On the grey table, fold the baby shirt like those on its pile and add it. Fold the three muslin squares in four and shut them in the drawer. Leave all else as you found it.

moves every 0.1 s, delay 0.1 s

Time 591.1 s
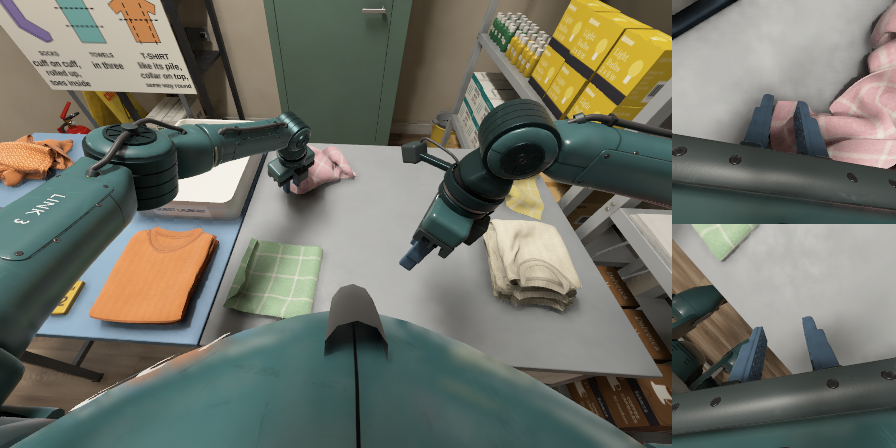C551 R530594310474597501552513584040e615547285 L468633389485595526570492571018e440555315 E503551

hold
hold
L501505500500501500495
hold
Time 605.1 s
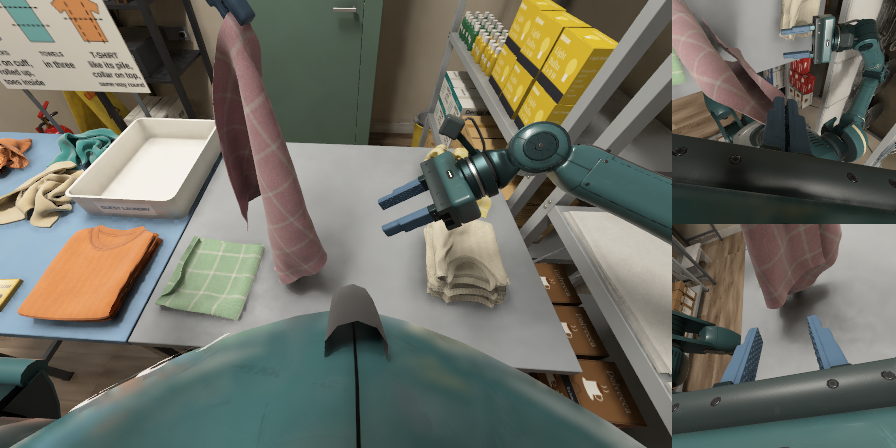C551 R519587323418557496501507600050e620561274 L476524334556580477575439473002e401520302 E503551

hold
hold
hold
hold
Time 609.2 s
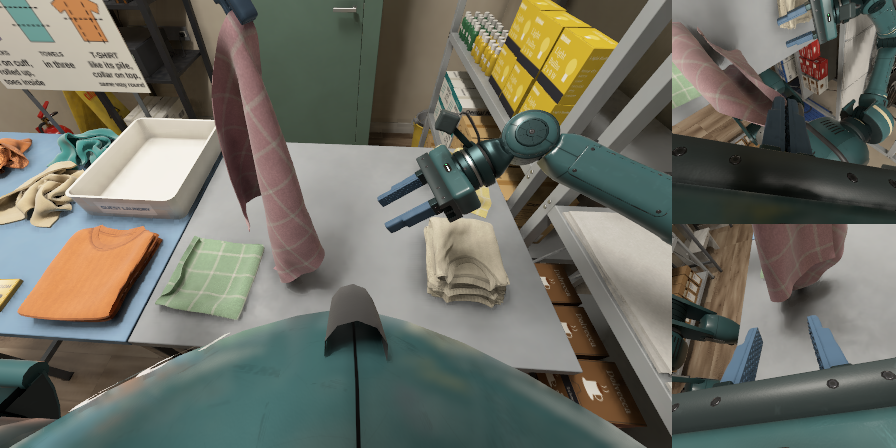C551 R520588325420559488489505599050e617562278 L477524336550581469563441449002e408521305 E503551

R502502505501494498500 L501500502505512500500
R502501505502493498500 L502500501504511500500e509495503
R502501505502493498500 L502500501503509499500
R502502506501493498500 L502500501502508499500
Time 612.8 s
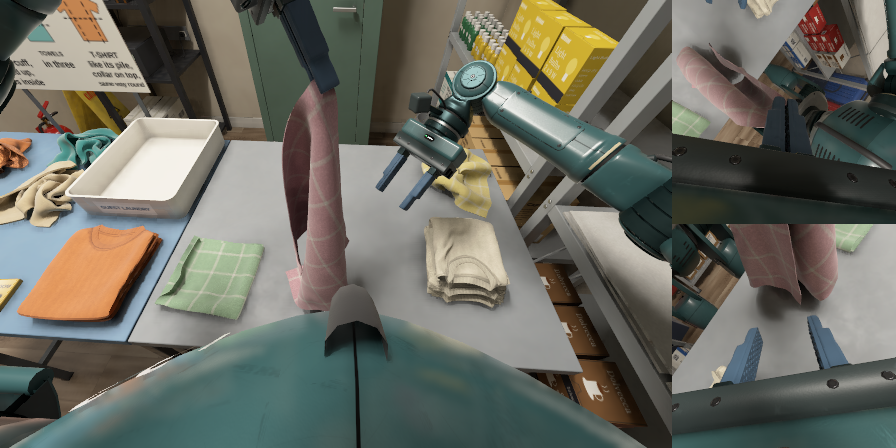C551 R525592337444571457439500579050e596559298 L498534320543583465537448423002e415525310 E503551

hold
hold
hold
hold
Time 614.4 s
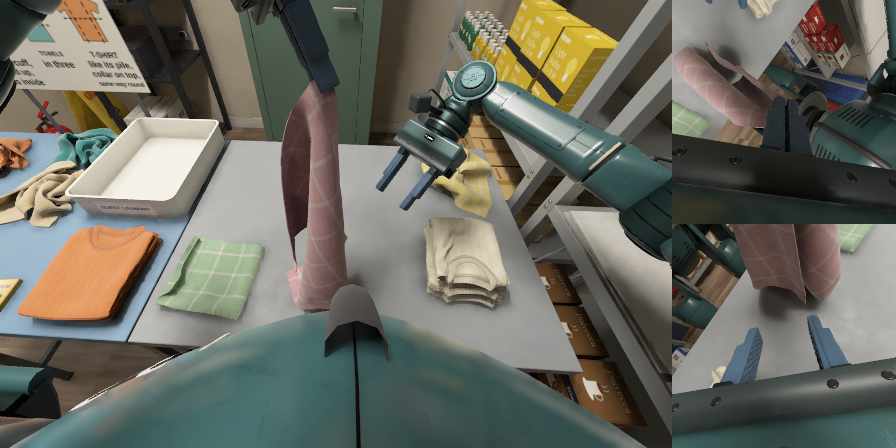C551 R525592337444571457439500579050e596559298 L498534320543583465537448423002e415525310 E503551

hold
hold
hold
hold
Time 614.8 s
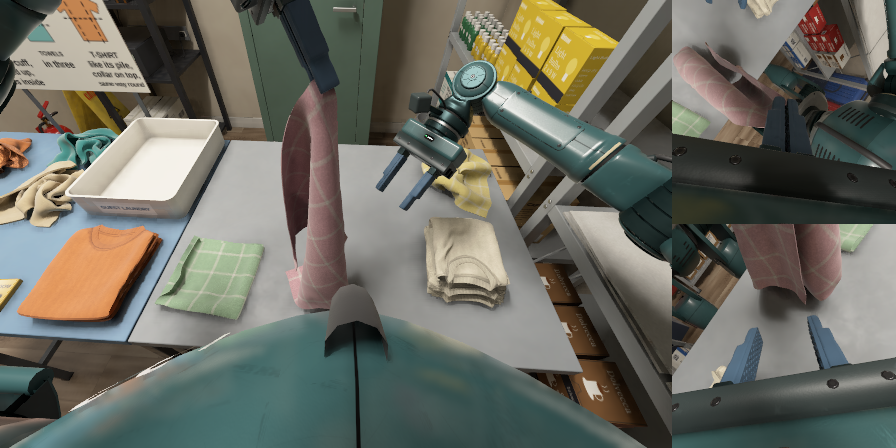C551 R525592337444571457439500579050e596559298 L498534320543583465537448423002e415525310 E503551

hold
hold
hold
hold
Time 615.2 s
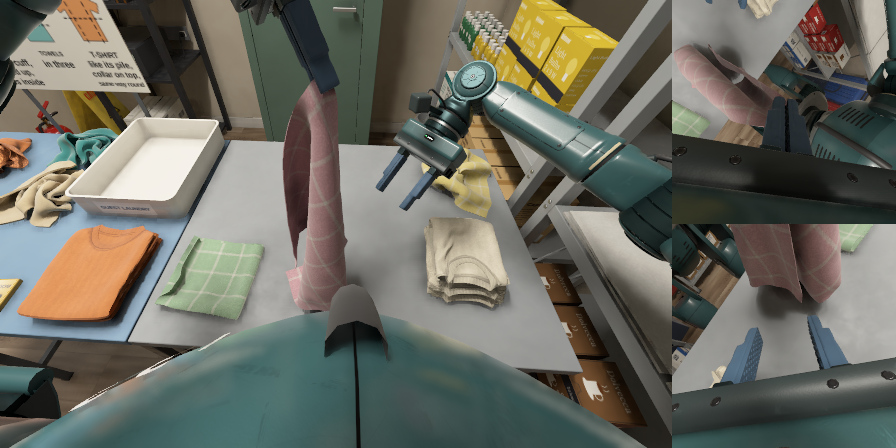C551 R525592337444571457439500579050e596559298 L498534320543583465537448423002e415525310 E503551

hold
hold
hold
hold
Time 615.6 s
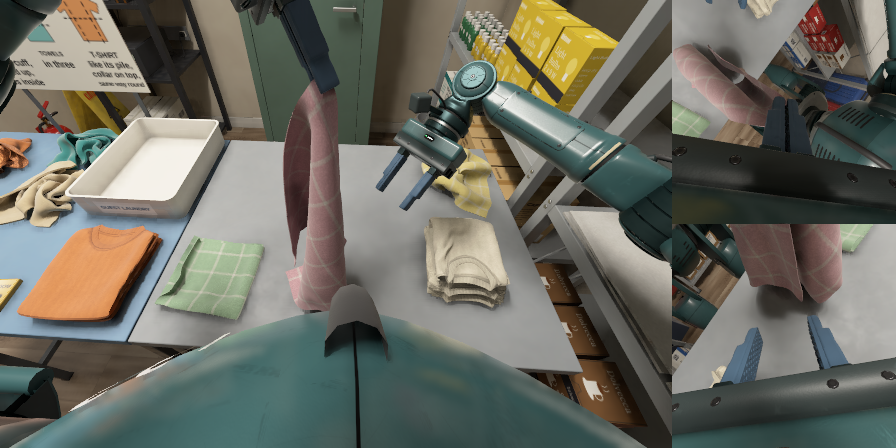C551 R525592337444571457439500579050e596559298 L498534320543583465537448423002e415525310 E503551

hold
hold
hold
hold
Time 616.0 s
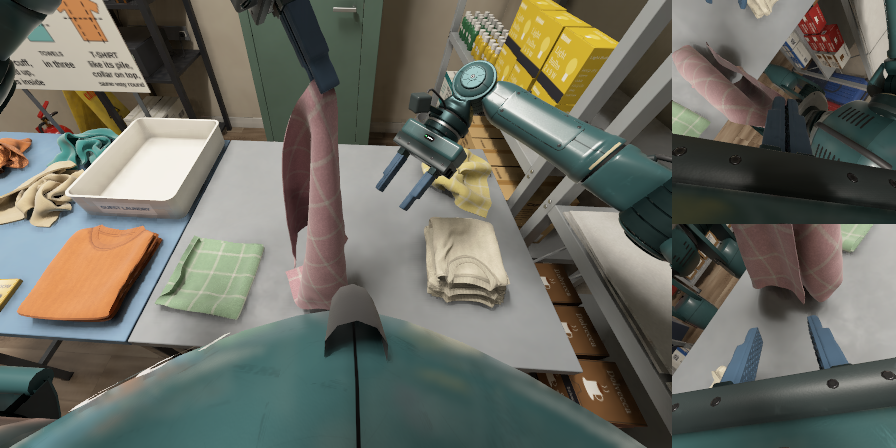C551 R525592337444571457439500579050e596559298 L498534320543583465537448423002e415525310 E503551

hold
hold
hold
hold
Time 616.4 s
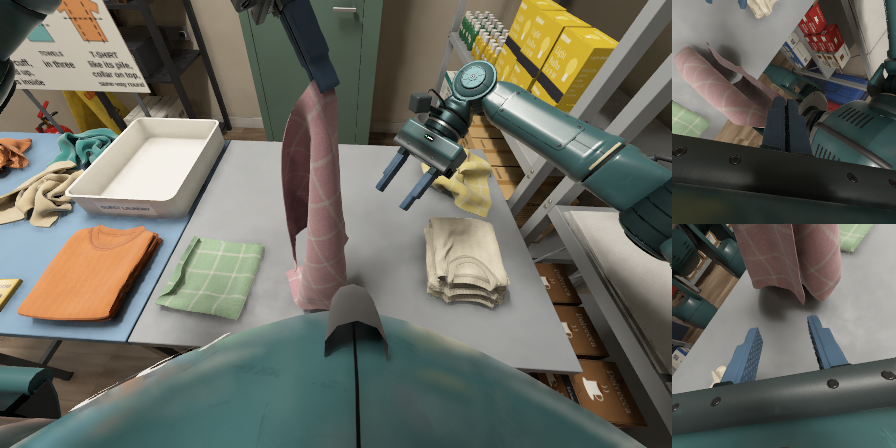C551 R525592337444571457439500579050e596559298 L498534320543583465537448423002e415525310 E503551

hold
hold
hold
hold
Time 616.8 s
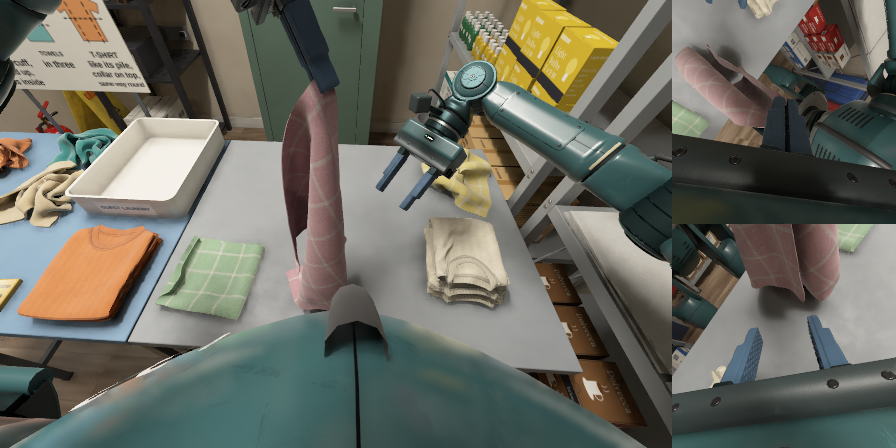C551 R525592337444571457439500579050e596559298 L498534320543583465537448423002e415525310 E503551

hold
hold
hold
hold
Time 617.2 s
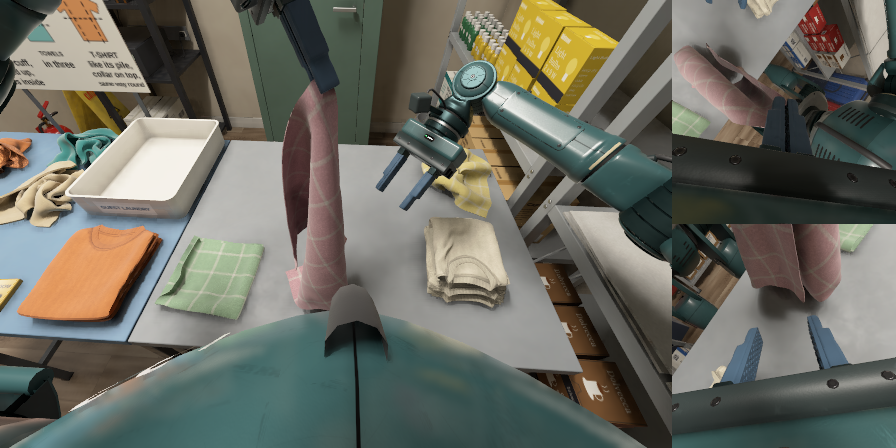C551 R525592337444571457439500579050e596559298 L498534320543583465537448423002e415525310 E503551

hold
hold
hold
hold
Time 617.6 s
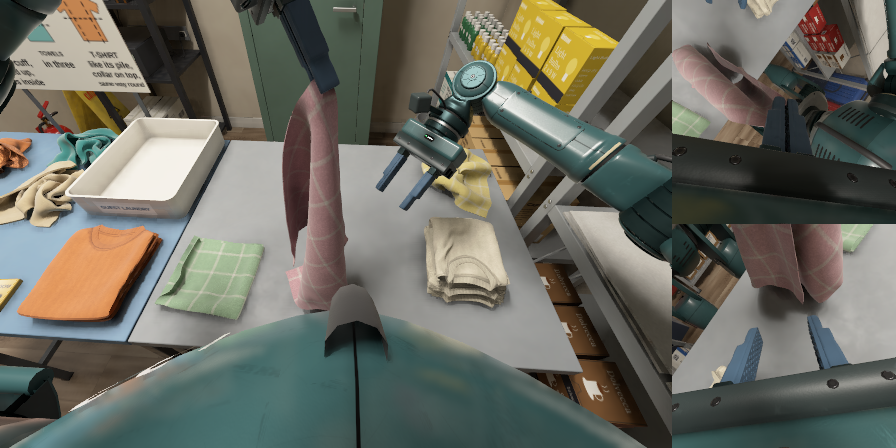C551 R525592337444571457439500579050e596559298 L498534320543583465537448423002e415525310 E503551

hold
R496504501500498500503
R492509501500494500496
R489512501500492500500e483500509 L500500500
R488514501500491500495
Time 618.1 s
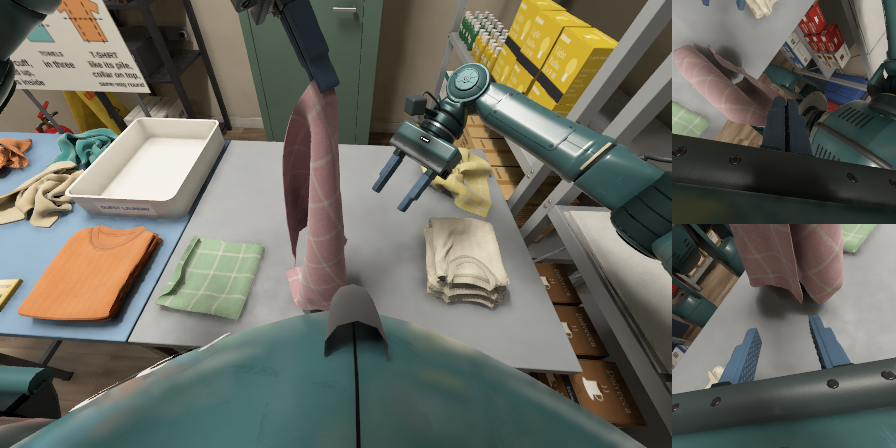C551 R523594338446570453434500575046e591559300 L498534320543583465537448423002e415525310 E503551

R487515501500490500500
R485516500500489500500
R484516500501490499500
R485516501501492500496
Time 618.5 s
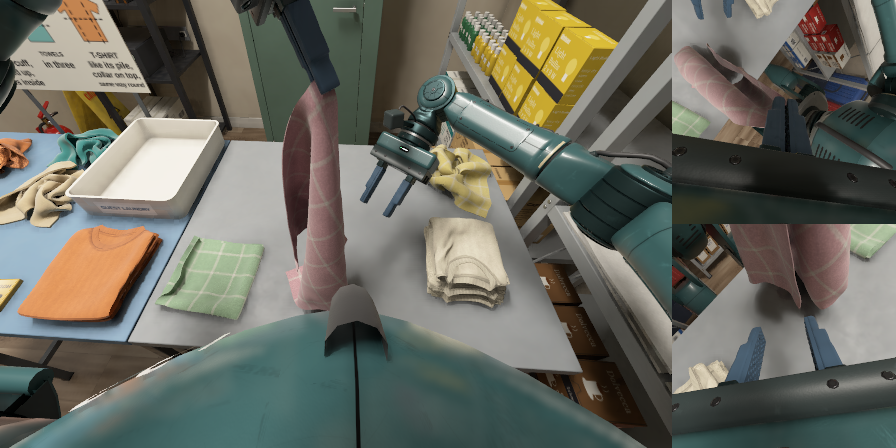C551 R517601338454570446424500565043e580561304 L498534320543583465537448423002e415525310 E503551

R486515501500494500500
R487514500500496500500
R488512497
R489510493
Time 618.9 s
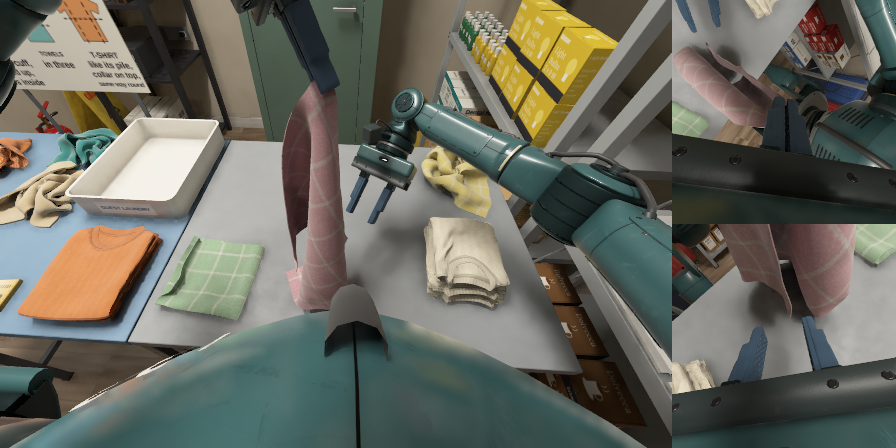C551 R511607338459571442419500558039e573563306 L498534320543583465537448423002e415525310 E503551

R488510489
R489510486500500500500
R490509484
R491508483e507505497
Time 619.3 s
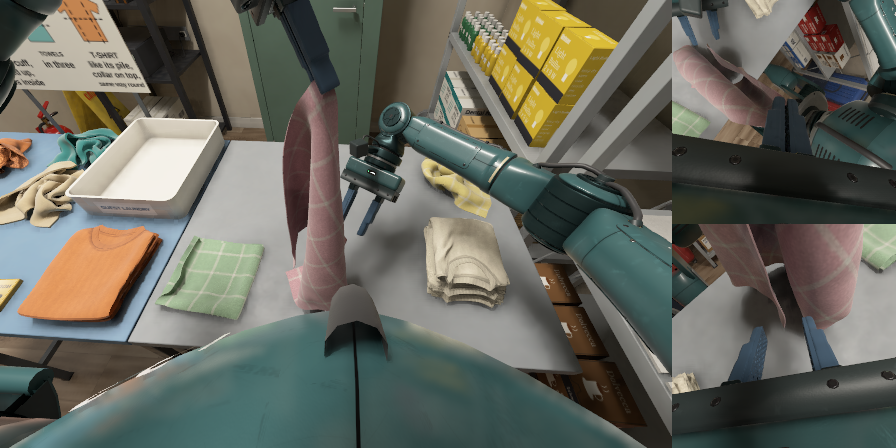C551 R506612332459571442419500558039e574567304 L498534320543583465537448423002e415525310 E503551

R492506485
R494505489
R497503493
hold
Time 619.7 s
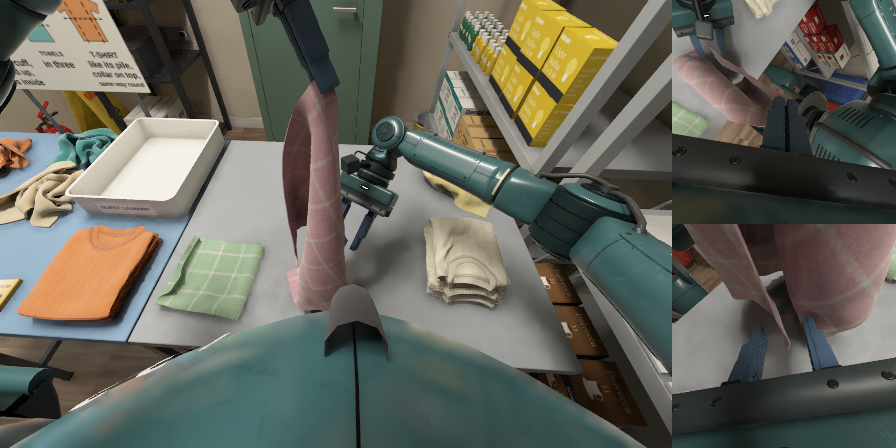C551 R503614327459571443419500558039e576568303 L498534320543583465537448423002e415525310 E503551

hold
hold
hold
hold
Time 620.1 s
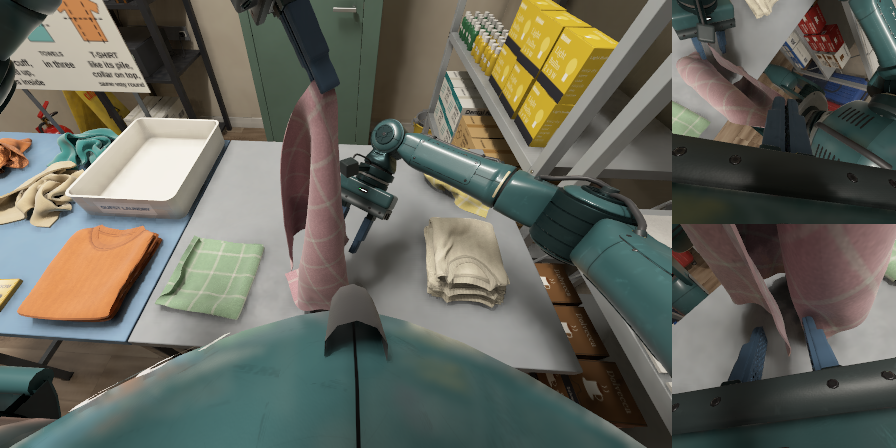C551 R503614327459571442419500558039e576568303 L498534320543583465537448423002e415525310 E503551

hold
hold
hold
hold
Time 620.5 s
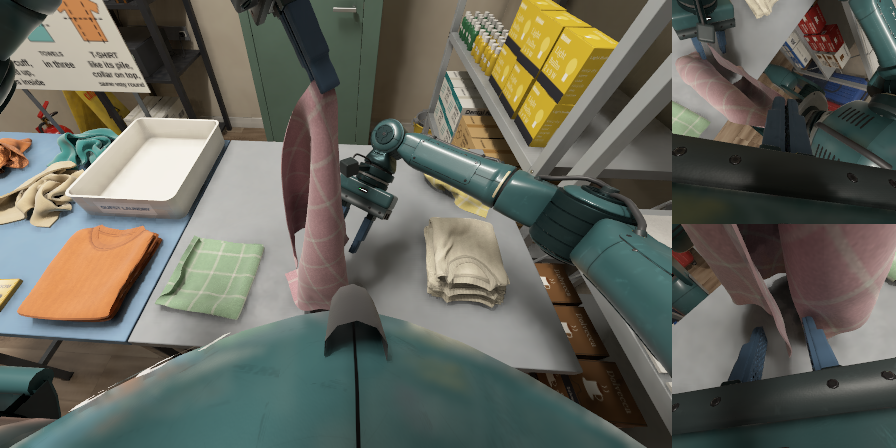C551 R503614327459571442419500558039e576568303 L498534320543583465537448423002e415525310 E503551

hold
hold
hold
hold
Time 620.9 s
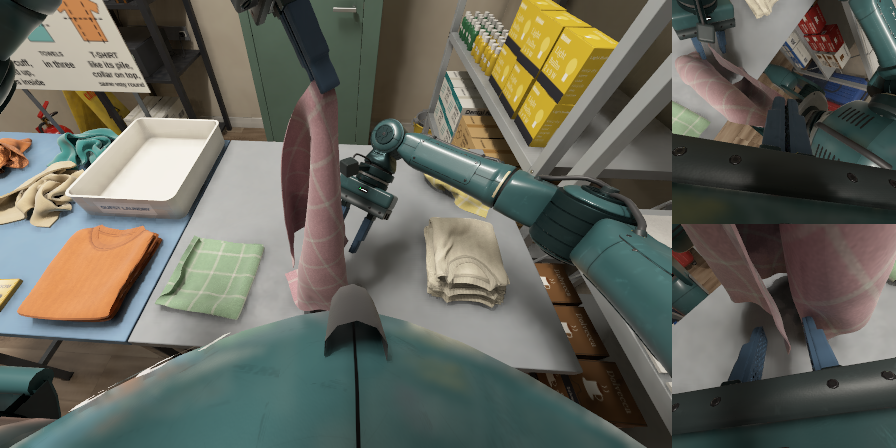C551 R503614327459571442419500558039e576568303 L498534320543583465537448423002e415525310 E503551

R500500500500500500490
hold
hold
hold
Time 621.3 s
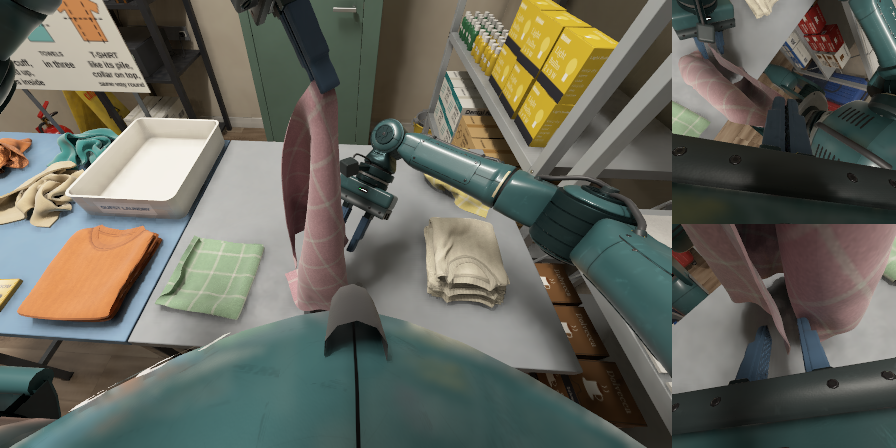C551 R503614327459571442419500558029e576568303 L498534320543583465537448423002e415525310 E503551

R500500500500500500490
hold
hold
hold
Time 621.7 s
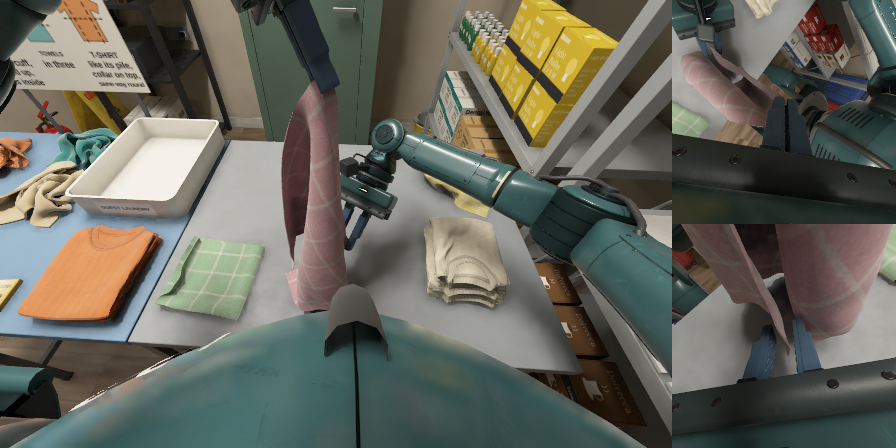C551 R503614327459571442419500558019e576568303 L498534320543583465537448423002e415525310 E503551

R500500500500500500490
hold
hold
hold
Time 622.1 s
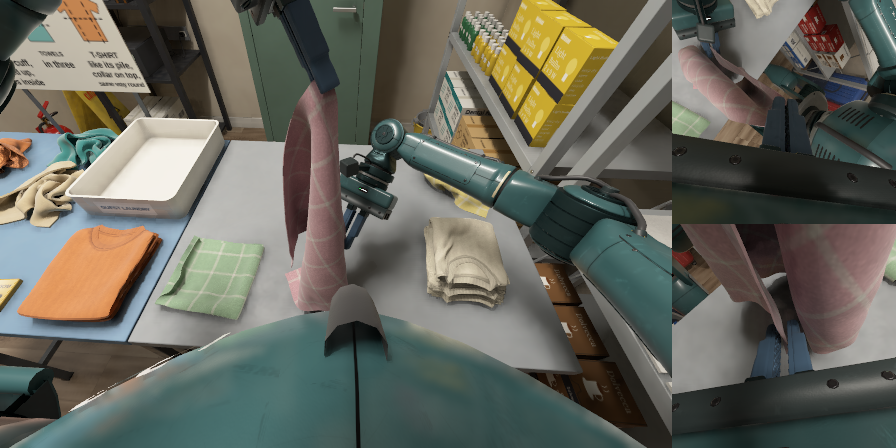C551 R503614327459571442419500558009e576568303 L498534320543583465537448423002e415525310 E503551

R500500500500500500491
hold
hold
hold
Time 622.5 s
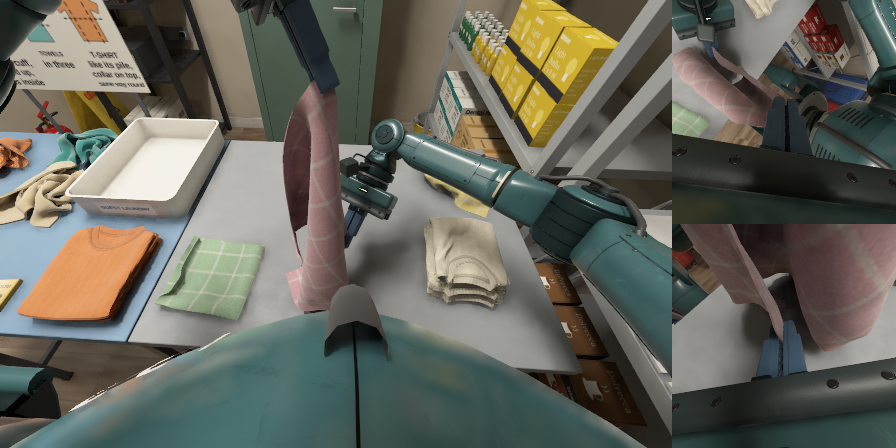C551 R503614327459571442419500558002e576568303 L498534320543583465537448423002e415525310 E503551

hold
hold
hold
hold
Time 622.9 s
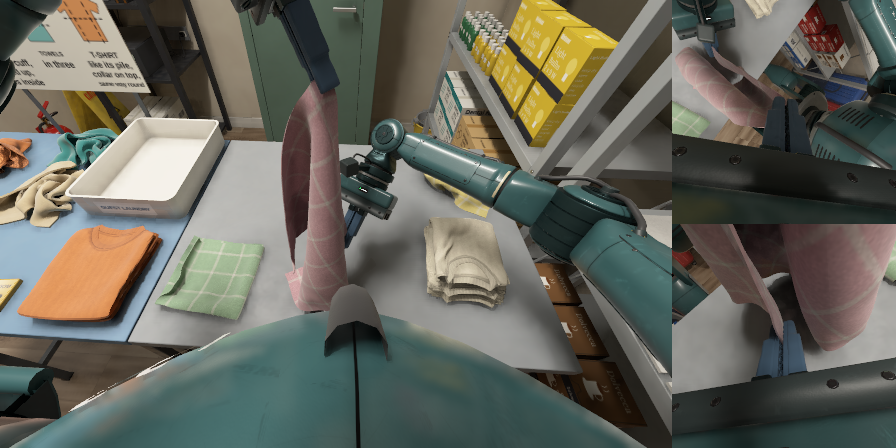C551 R503614327459571442419500558002e576568303 L498534320543583465537448423002e415525310 E503551

hold
hold
hold
hold
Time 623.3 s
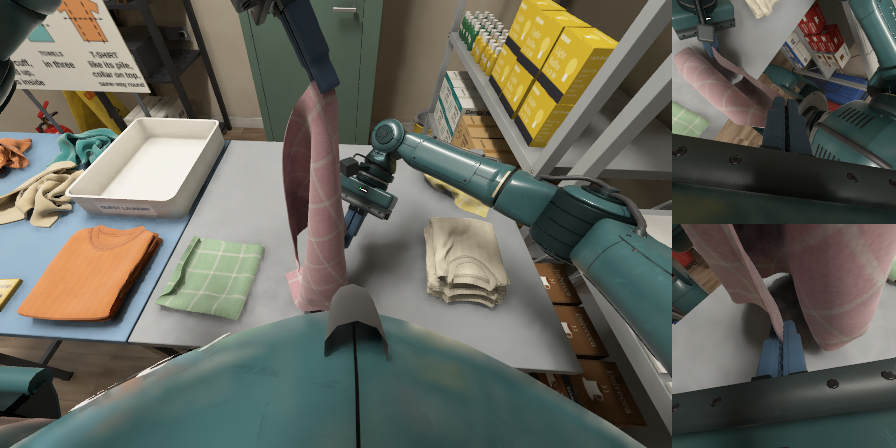C551 R503614327459571442419500558002e576568303 L498534320543583465537448423002e415525310 E503551

hold
hold
hold
hold
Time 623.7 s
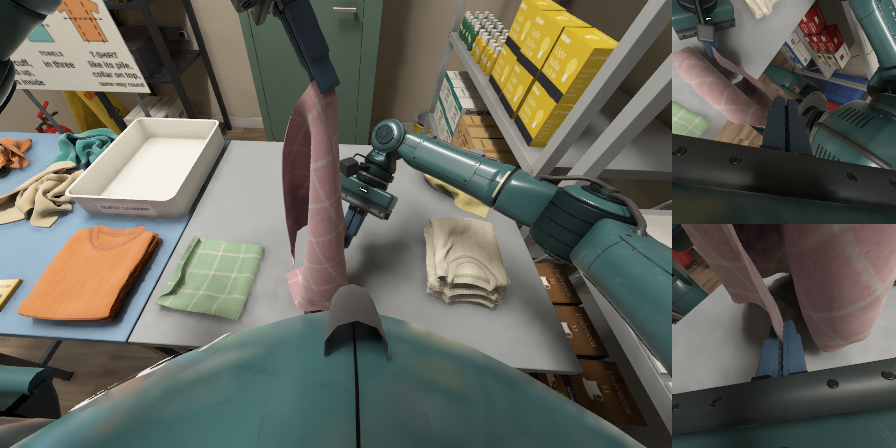C551 R503614327459571442419500558002e576568303 L498534320543583465537448423002e415525310 E503551

hold
hold
hold
hold
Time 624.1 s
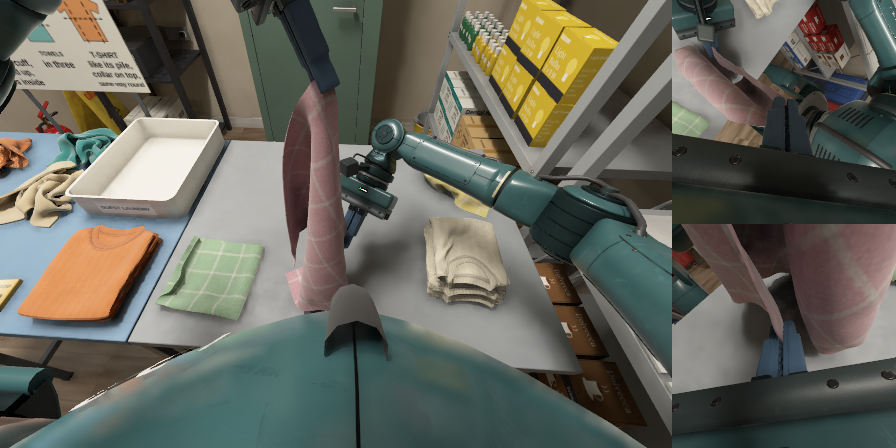C551 R503614327459571442419500558002e576568303 L498534320543583465537448423002e415525310 E503551

hold
hold
hold
hold
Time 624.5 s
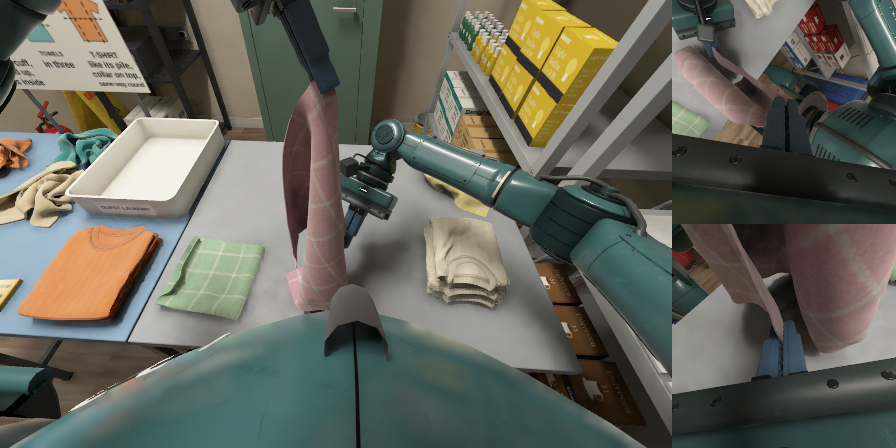C551 R503614327459571442419500558002e576568303 L498534320543583465537448423002e415525310 E503551

hold
hold
hold
hold
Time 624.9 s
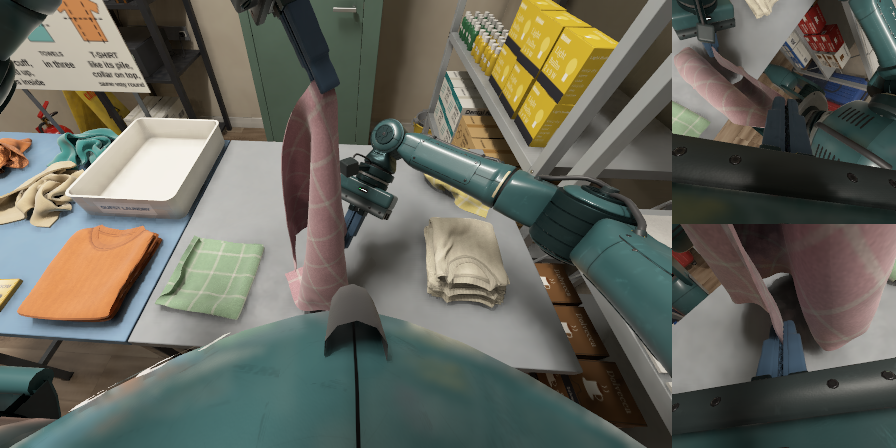C551 R503614327459571442419500558002e576568303 L498534320543583465537448423002e415525310 E503551

hold
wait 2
R503495502501501498500 L497496502500496500500
R506489505503503497500 L493493505500492501500
R509485506504505496500 L490490507499488501500
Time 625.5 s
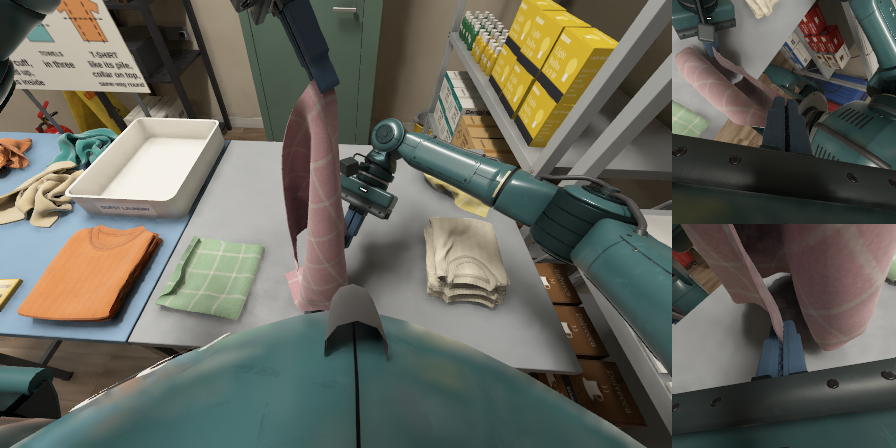C551 R504612327460572444419501559002e577566303 L497533320544583466541448425002e414524309 E503551

R510483507504506496500 L488489508499486501500e487490492
R511481508504506495500 L487488509499485502500
R512480507504506494500 L486488510498484502500
R512479508505506494500 L486488511498484502500
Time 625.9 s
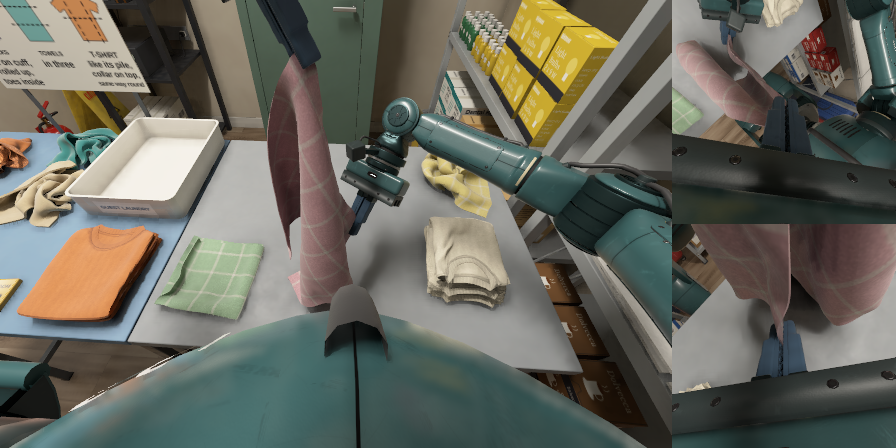C551 R509604331460579453426502567002e583561303 L491527325549584476559448438002e408520306 E503551

R512480508505507494500 L486488511499483502500
R512480508505507494500 L486489511499483502500
R512479509505507494500 L486489511498482502500
R513478509505507494500e511480499 L486489511498481502500e490490490
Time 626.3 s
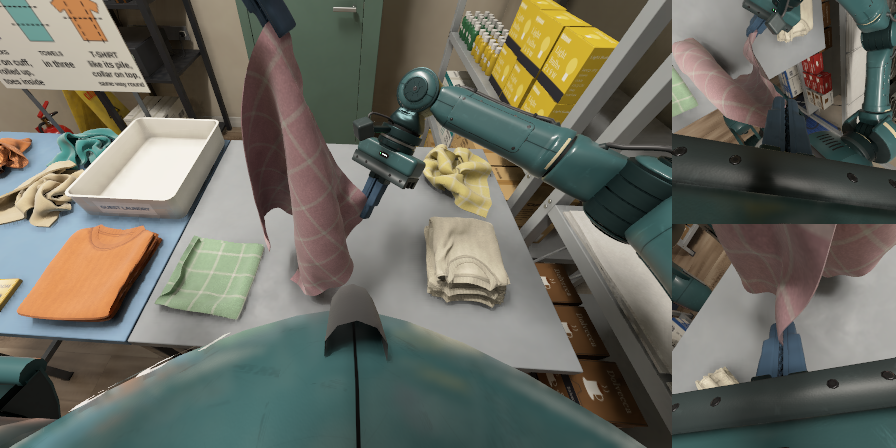C551 R513596334463585462432503573002e588555303 L486523329552584485572448454002e404517303 E503551

R513478509506507494500 L486490511498481502500e490489490
R513478509506508494500 L485491512498481502500
R513478509506508493500 L485493512498481502500
R512479509505508493500 L486497512498481502500
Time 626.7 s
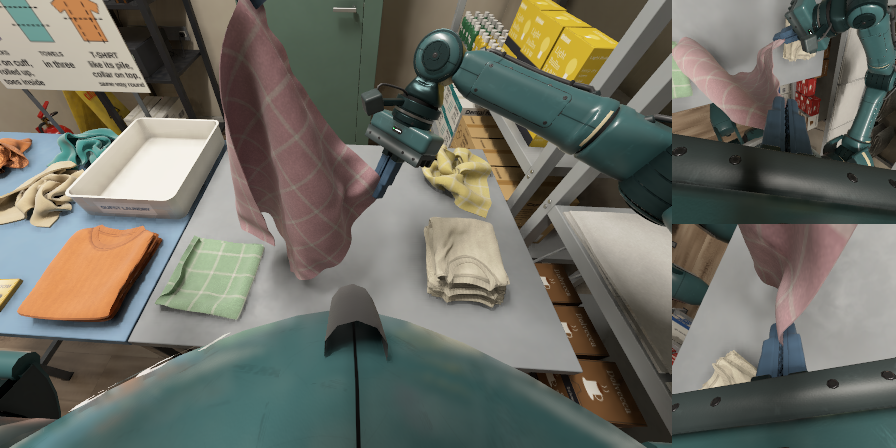C551 R519586338467591474441502581002e592547303 L479519334552586497583449478002e400514299 E503551

R511480509505507494500 L487498512498481502500
R511480509506507494500 L487499512499481502500
R511480509506508493500 L487499512499481502500
R510481509506508493500 L488499511498481502500e496493493
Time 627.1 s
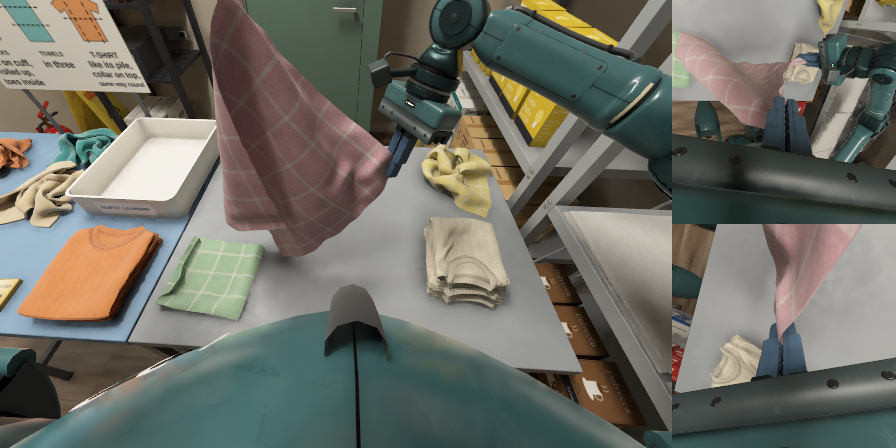C551 R524577342474595485450500587002e594540302 L474518339548587509587451503002e397513296 E503551

R509482509506507494500 L489500511498482502500e497492494
R510482509505507494500 L489501512498482502500e497494495
R509482509505508494500 L489504512498481502500
R508484509506508494500 L489506512498481502500
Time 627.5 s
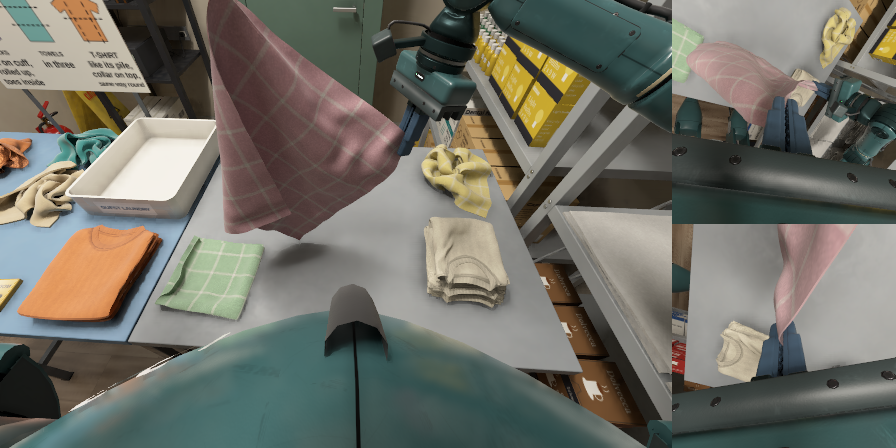C551 R528569346482598496460497592002e594534302 L469518344542589519584454529002e396510294 E503551

R508484509506507493500 L490508511498482502500
R507484509506507493500 L491510511498482503500
R506485509506508494500 L491511512499481503500
R507486509506508494500 L492512512499481502500
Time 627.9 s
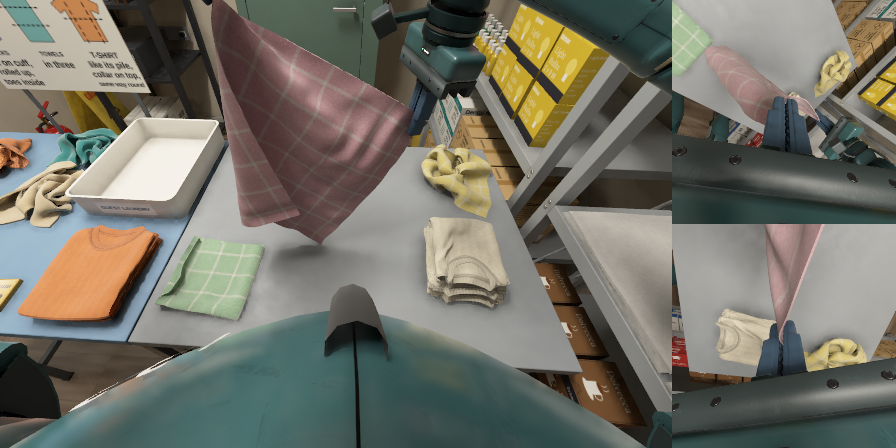C551 R532562350493600507472491595002e592528302 L464523349531591528573459555002e396510293 E503551

R507486509506508494500 L492512512498481502500
R505486509506507493500 L492514512498481502500e503496500
R505487509506507493500 L493515512498480502500
R504488509506508494500 L494515512499481502500
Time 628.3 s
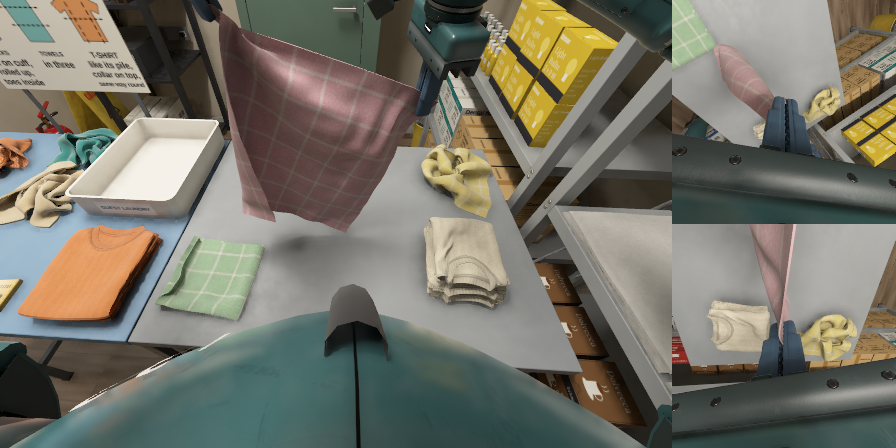C551 R534555354504599516481485597002e590523303 L461529354520592533555462575002e397509294 E503551

R503489509505508494500e492486500 L495516511499482502500
R503490508505507494500e492483499 L496517511498483502500
R502490508505507494500e491481498 L496516511498483502500
R501490508506507494500e490484499 L497516511498483502500
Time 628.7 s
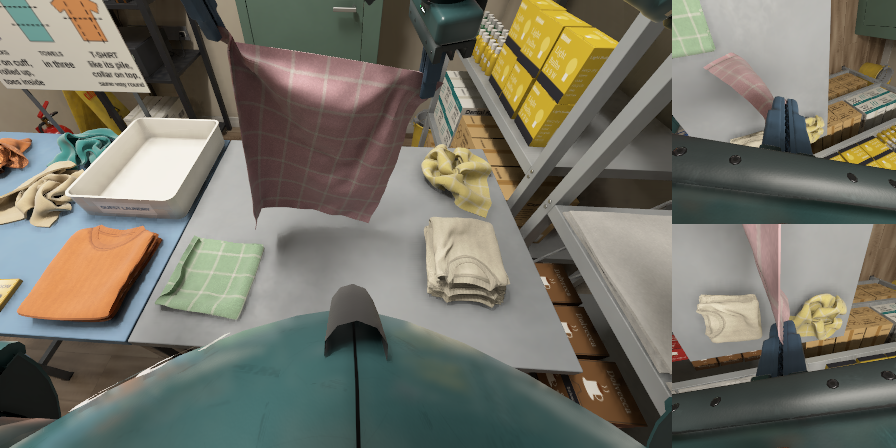C551 R535551357513597522489480597002e586516302 L459535359510594534537465586002e400509296 E503551

R501490508506506495500e490488500 L497517510499483502500
R501491507505506495500 L497516509499484502500
R501491507504506495500 L497515509499485502500
R501493506504505496500 L498513508499487501500
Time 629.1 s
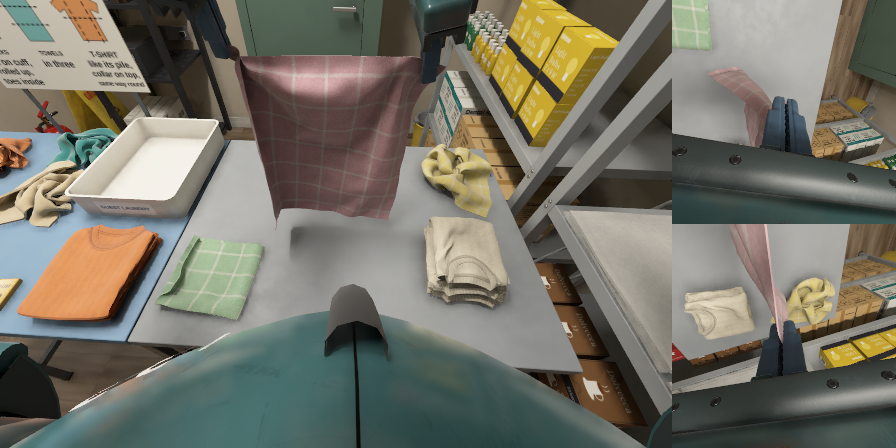C551 R535547360523593527496473596002e581512303 L458542363499594533516468593002e403510299 E503551

R501495505503504497500e494492499 L498511506499490501500
R501497503502502498500e496493499
hold
L499500500
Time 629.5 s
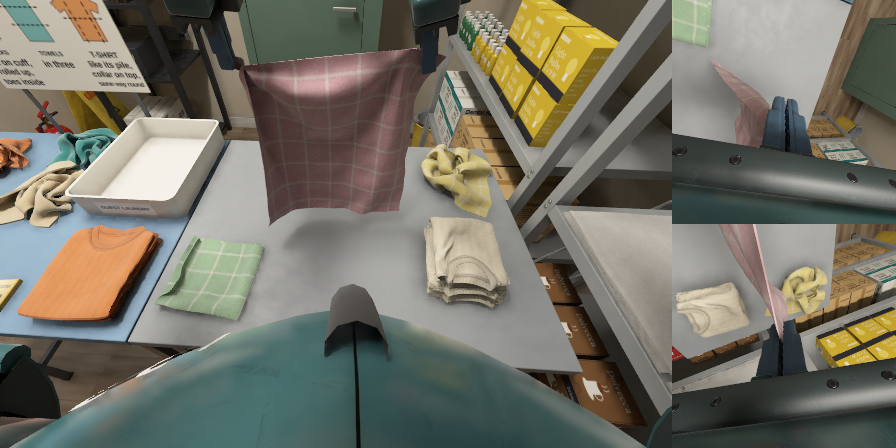C551 R535545362529591529500469595002e579510303 L458545365495595532505469595002e405510300 E503551

hold
hold
hold
hold
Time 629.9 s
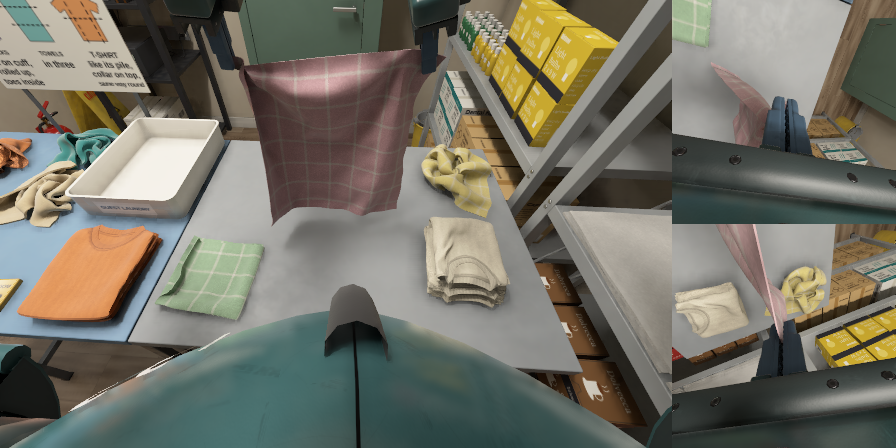C551 R535545362529591529500469595002e579510302 L458545365495595532505469595002e405510300 E503551

hold
hold
hold
hold
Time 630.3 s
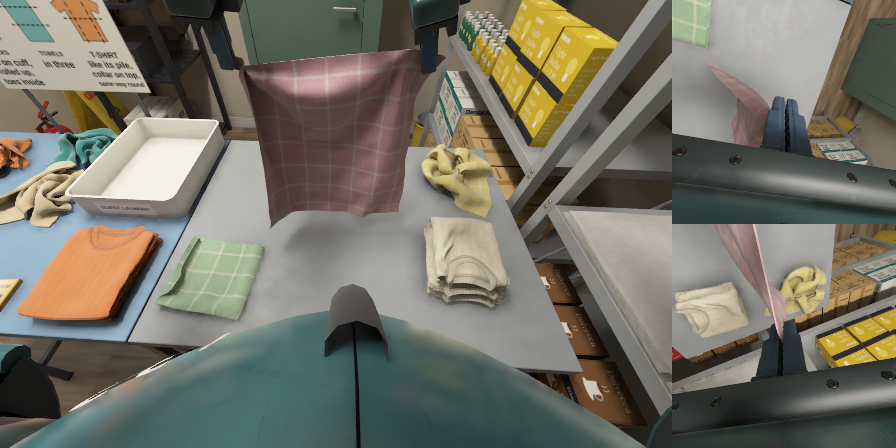C551 R535545362529591529500469595002e579510302 L458545365495595532505469595002e405510300 E503551

hold
hold
hold
hold
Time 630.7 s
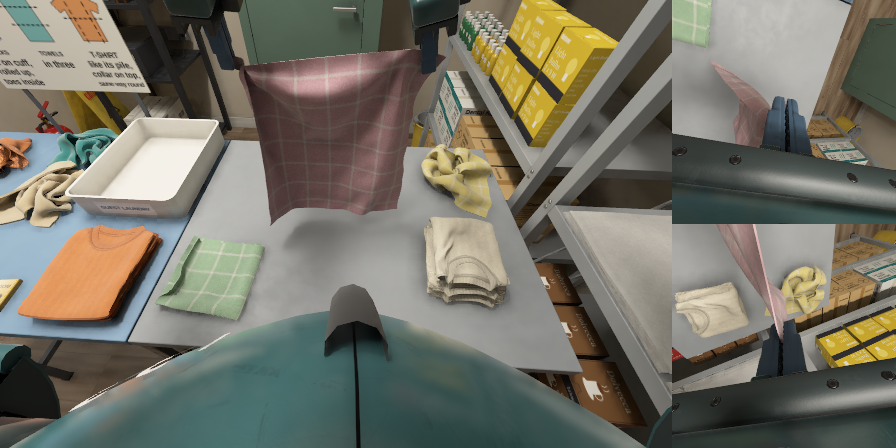C551 R535545362529591529500469595002e579510302 L458545365495595532505469595002e405510300 E503551

hold
hold
hold
hold
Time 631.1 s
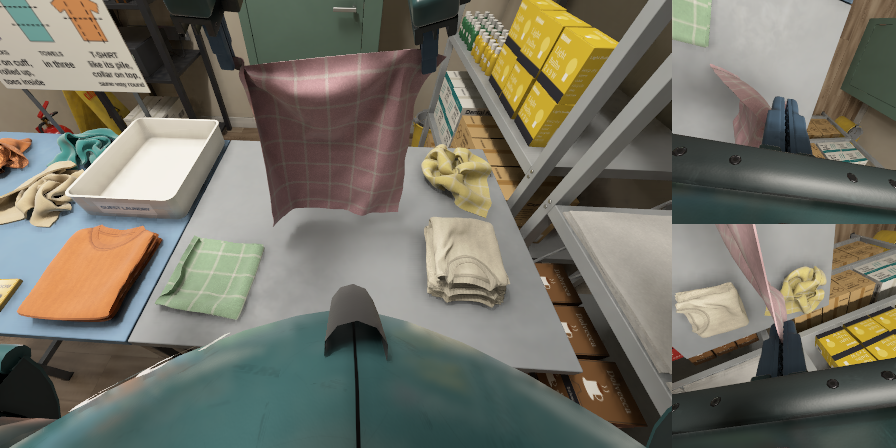C551 R535545362529591529500469595002e579510302 L458545365495595532505469595002e405510300 E503551

hold
hold
hold
hold
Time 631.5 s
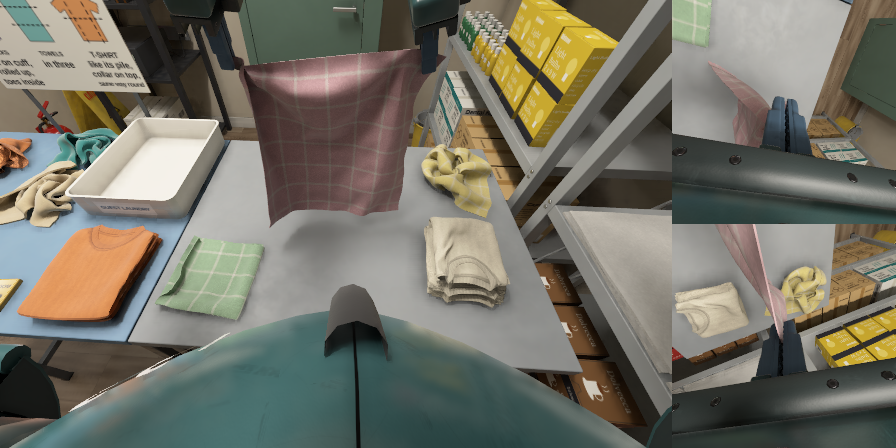C551 R535545362529591529500469595002e579510302 L458545365495595532505469595002e405510300 E503551

hold
L499500500503502500500
L499500500506506500500
L499500499508508500500
